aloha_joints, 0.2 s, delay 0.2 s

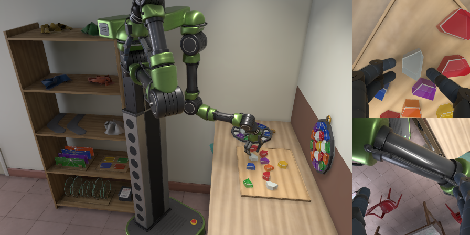R joints 29 79 129 20 115 -14, 232 -345 1566, 0 0 -100, 100 0 0, 126, tips 0 -75 146, 12 74 147, -12 74 147. L joints 11 -7 96 -34 -67 -120, 442 348 863, 0 0 -100, 44 90 0, 47, tips 0 32 146, 12 -32 147, -12 -32 147. Torso joints 763. Base. Camera 981 -1061 1855, -56 69 -46, 78 62 -2
[0.193, -0.117, 1.679, -0.590, -1.166, -2.094, 0.37, 0.000, 0.032, 0.146, 0.012, -0.032, 0.147, -0.012, -0.032, 0.147, 0.511, 1.371, 2.246, 0.355, 2.007, -0.250, 1.00, 0.000, -0.075, 0.146, 0.012, 0.074, 0.147, -0.012, 0.074, 0.147, 0.763, 0.000, 0.000, 0.000]

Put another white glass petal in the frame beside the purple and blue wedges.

[0.188, -0.099, 1.590, -0.613, -1.116, -2.039, 0.31, 0.000, 0.028, 0.146, 0.012, -0.027, 0.147, -0.012, -0.027, 0.147, 0.512, 1.371, 2.246, 0.355, 2.007, -0.250, 1.00, 0.000, -0.075, 0.146, 0.012, 0.074, 0.147, -0.012, 0.074, 0.147, 0.763, 0.000, 0.000, 0.000]
